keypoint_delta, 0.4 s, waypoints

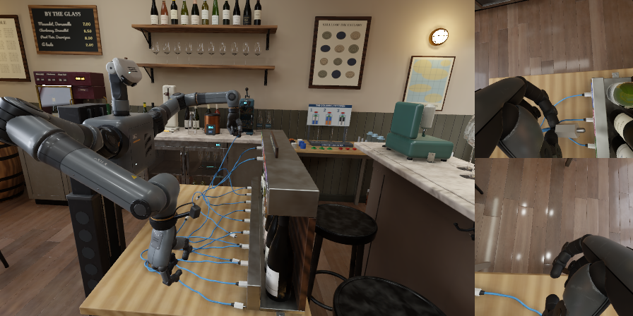R -134 457 549, 38 80 47, -46 60 -65, 11, tips 17 27 107, 26 66 109, 6 43 75, -13 41 67. L 20 275 1384, 34 75 -57, 38 -66 -65, 0, tips 15 -36 107, 24 -53 109, 6 -45 63, -14 -43 56. Base. Camera 636, 1 28 96, 100 -2 0

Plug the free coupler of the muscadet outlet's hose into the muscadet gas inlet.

R501500499501498504497504498t500500500i500500500m500500500r500500499 L530523525470505492470504493t504488494i499511493m500500500r500500500 B500500500
